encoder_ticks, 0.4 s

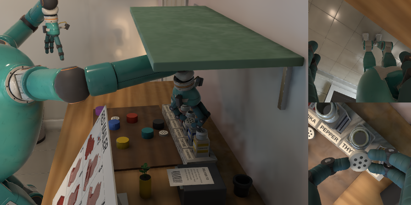R joints 116 120 -91 84 -67 80 -116, 431 -609 126, 29 9 -95, 26 -97 -1, 24, tips 0 -22 128, 12 20 131, -12 20 131. L joints 107 74 -34 130 -55 114 1, 321 197 195, 0 1 -100, 0 -100 -1, 126, tips 0 75 145, 12 -74 147, -12 -74 147. Torso joints 403. Base. Camera -250 -1317 617, 55 73 -40, 80 -60 0
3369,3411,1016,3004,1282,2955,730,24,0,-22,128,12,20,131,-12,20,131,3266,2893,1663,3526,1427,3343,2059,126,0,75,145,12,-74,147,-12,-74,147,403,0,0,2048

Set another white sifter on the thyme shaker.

3357,3352,1022,2955,1286,2956,738,9,0,-11,124,12,9,125,-12,9,126,3267,2894,1663,3527,1428,3342,2060,126,0,75,145,12,-74,147,-12,-74,147,403,0,0,2048
